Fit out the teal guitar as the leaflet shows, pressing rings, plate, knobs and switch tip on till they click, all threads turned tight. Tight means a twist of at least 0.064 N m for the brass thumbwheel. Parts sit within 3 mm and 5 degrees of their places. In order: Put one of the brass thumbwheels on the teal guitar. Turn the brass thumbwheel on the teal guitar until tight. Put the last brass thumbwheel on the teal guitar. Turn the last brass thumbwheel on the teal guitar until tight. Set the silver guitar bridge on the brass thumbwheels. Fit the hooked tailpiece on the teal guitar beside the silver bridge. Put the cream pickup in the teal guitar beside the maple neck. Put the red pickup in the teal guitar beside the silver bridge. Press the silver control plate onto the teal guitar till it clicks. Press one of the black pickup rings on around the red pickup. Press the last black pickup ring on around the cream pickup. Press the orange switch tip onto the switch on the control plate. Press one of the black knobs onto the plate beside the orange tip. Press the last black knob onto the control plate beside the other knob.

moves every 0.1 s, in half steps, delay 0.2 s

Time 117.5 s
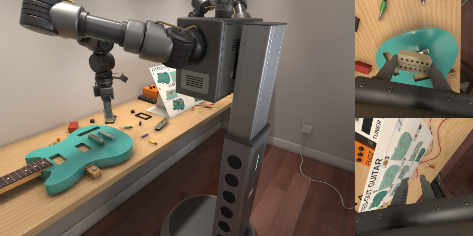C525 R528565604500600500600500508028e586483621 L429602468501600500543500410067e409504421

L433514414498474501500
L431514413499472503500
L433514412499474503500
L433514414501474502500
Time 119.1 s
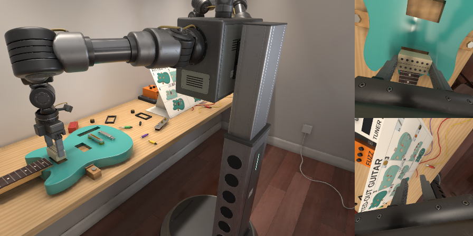C525 R528565604500600500600500508028e586483621 L394620424500600500579500439067e423524378

L500522500
Re500500500 L500520500e499514503
L500514500
L502508499
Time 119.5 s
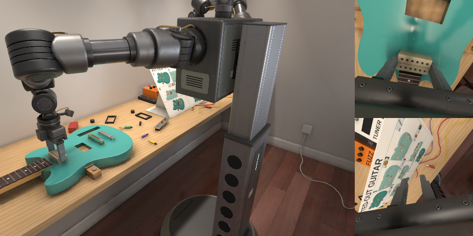C525 R528565605500600500600500508028e586483621 L394625424500600500579500439067e422525380

hold
hold
L501500502500500500511
hold
hold
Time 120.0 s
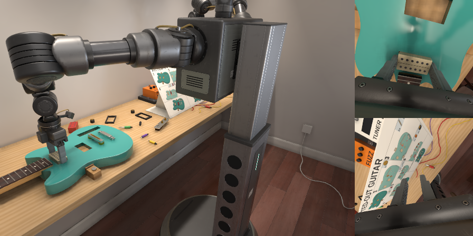C525 R528565605500600500600500508028e586483621 L394627424500600500579500439067e422527380

hold
hold
hold
L500488500
L498466501
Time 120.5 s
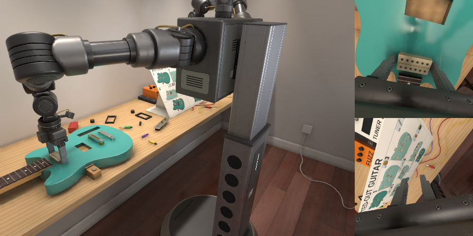C525 R528565605500600500600500508028e586483621 L394627424500600500579500439078e422527380

L495444518502504499504
L490432543500512500500
L483444572500518500500
L476472596499524498500
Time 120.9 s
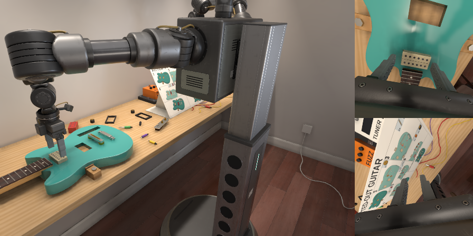C525 R528565604500600500600500508028e586483621 L394618427500600501578501437078e423525379

L471494608499528498500e448478602
L471502610500528500500
L471502610501528502500
L473502609500528500500
